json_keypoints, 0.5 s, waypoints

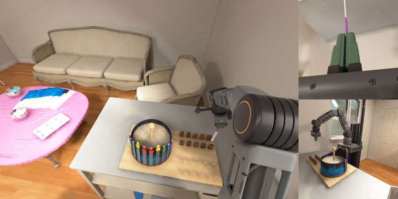R 511 -103 1017, -2 -32 -95, 100 -9 2, 1. Base. Camera 23 180 1574, 74 12 -66, 16 -99 0
{"arm": {"points": [512.9, -64.0, 1130.5, 500.6, -101.8, 1016.8, 521.3, -103.8, 1017.2]}, "base": [0.0, 0.0, 0.000]}

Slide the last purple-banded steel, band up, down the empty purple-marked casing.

{"arm": {"points": [462.0, 65.5, 1201.3, 435.9, 36.1, 1087.5, 453.6, 27.0, 1087.5]}}
